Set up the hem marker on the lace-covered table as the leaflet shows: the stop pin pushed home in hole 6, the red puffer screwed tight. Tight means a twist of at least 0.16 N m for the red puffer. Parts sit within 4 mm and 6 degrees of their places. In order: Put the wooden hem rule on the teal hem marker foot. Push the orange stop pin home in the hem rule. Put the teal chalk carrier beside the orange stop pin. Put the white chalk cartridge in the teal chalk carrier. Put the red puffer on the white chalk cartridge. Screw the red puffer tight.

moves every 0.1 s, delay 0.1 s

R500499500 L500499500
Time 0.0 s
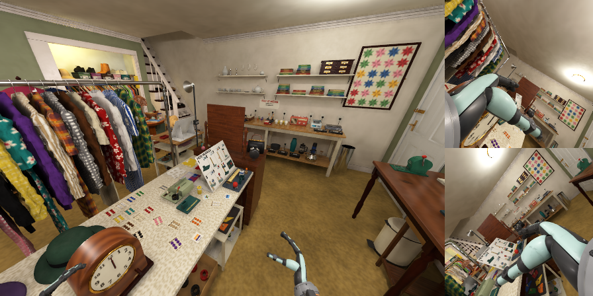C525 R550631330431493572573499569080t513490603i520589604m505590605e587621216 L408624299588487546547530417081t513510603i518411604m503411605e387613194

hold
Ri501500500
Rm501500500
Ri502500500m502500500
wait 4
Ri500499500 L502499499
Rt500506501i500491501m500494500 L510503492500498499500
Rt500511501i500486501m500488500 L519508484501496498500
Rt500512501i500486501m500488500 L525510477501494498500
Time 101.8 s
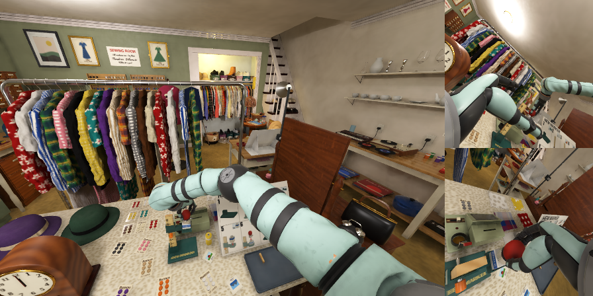C525 R463636367495600501568502574031t511517605i521561606m504560605e511559322 L422630284578483560562530427081t513510603i518411604m503411605e404621174

Rt501499500i500502500m500502500
Rt501498500i500502500m500503500
Rt501494500i500506500m500507500
Rt501492500i499508500m500509500
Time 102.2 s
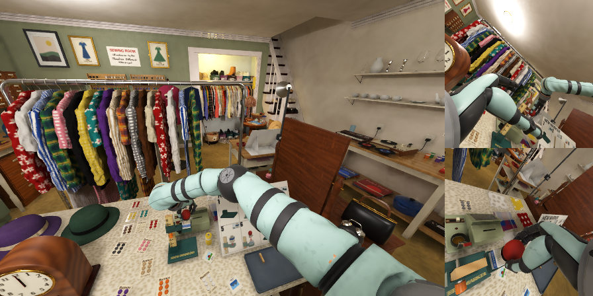C525 R463636367495600501568502573036t511515605i521564606m504562605e510559321 L422630283578483560562529427081t513510603i518411604m503411605e404621173

Rt501494500m501506500
Rt501497500m501503500
Ri500501499
Rt501500500
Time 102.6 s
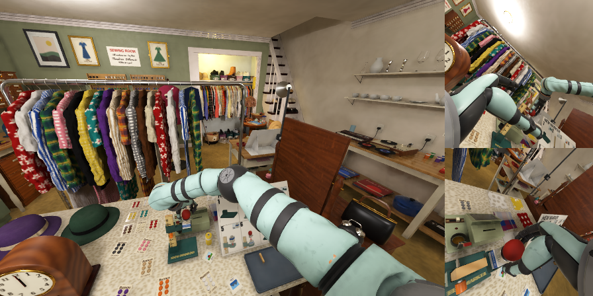C525 R463636367495600501568502573050t512508605i520571605m505570605e510559321 L422630283578483560562529427081t513510603i518411604m503411605e404621173

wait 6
R502487499
R503475497
R507470489499501501500
R512469480e514464504 Le500500502
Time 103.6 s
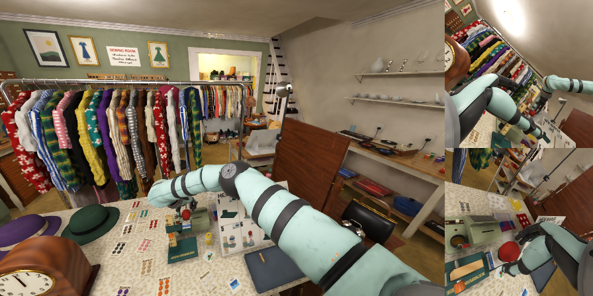C525 R463631366495600501568502573050t513508605i520571605m505570605e512554322 L422630283578483560562529427081t513510603i518411604m503411605e404621173

R517472474499501501500
R521476472499502500500
R521479476
R520482481
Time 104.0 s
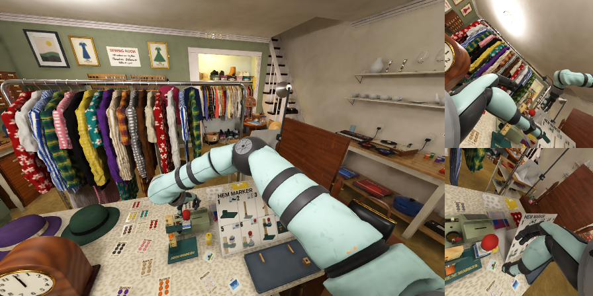C525 R469620357494600501569504572050t513508605i520571605m505570605e519539323 L422630283579483560562530427081t513510603i518411604m503411605e404621174

R518487486500500499500e508477495
R515491490500499499500e503479493
R509495494
R504497497499499499500
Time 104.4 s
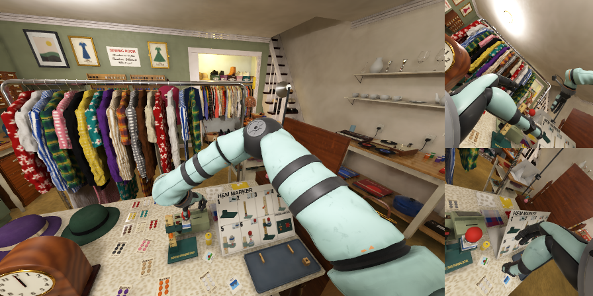C525 R477614350494600501569503572050t513508605i520571605m505570605e524528321 L422630284578483560562530427081t513510603i518411604m503411605e404621174

hold
hold
hold
hold
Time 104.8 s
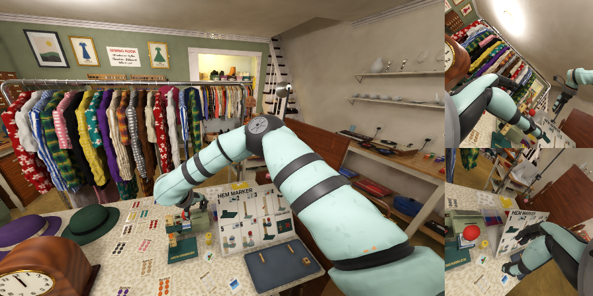C525 R477614349495600501568503573050t513508605i520571605m505570605e524528321 L422630284578483560562529427081t513510603i518411604m503411605e404621174

hold
hold
hold
hold
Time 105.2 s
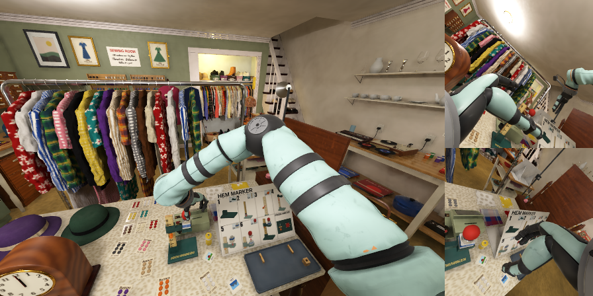C525 R477614349495600501568503573050t513508605i520571605m505570605e524528321 L422630284578483560562530427081t513510603i518411604m503411605e404621174

hold
hold
hold
hold
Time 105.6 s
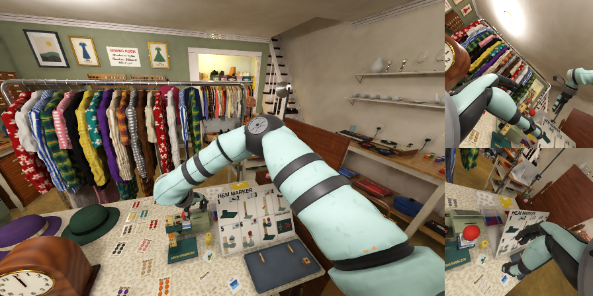C525 R477614349495600501568503573050t513508605i520571605m505570605e524528321 L422630284578483560562529427081t513510603i518411604m503411605e404621174

done
